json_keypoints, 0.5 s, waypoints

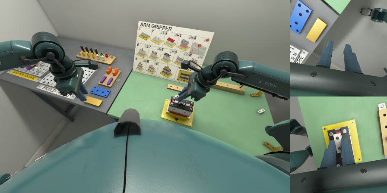R 377 -199 144, 16 34 -93, 91 -42 0, 13. L 399 210 182, 0 0 -100, -100 -1 0, 24. Base. Head -6 55. Camera 101 -8 560, 57 -6 -82, -11 -99 0
{"right": {"points": [357.9, -238.8, 255.8, 361.7, -191.6, 144.3, 391.6, -205.4, 144.3]}, "left": {"points": [398.5, 210.1, 301.7, 376.5, 210.3, 181.7, 420.6, 210.6, 181.7]}, "base": [0.0, 0.0, 0.000], "head": [-0.108, 0.958]}

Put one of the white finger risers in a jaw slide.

{"right": {"points": [360.7, -233.9, 240.0, 370.5, -189.5, 128.5, 388.6, -197.9, 128.5]}, "left": {"points": [398.7, 210.2, 301.6, 376.7, 210.5, 181.6, 420.8, 210.7, 181.6]}, "base": [0.1, -0.1, 0.000], "head": [-0.108, 0.957]}
